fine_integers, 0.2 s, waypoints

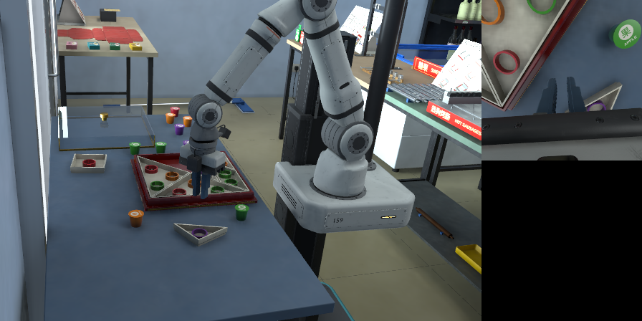R 101 -416 849, -1 1 -100, 73 69 0, 14. Base. Camera 1273 -683 1478, -87 27 -40, 26 96 9
10128,-41576,84858,-12345,-28730,-43,1428,0,0,0

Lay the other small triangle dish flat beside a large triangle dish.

15440,-43341,84345,-11139,-29332,-58,1428,21,-2,-2
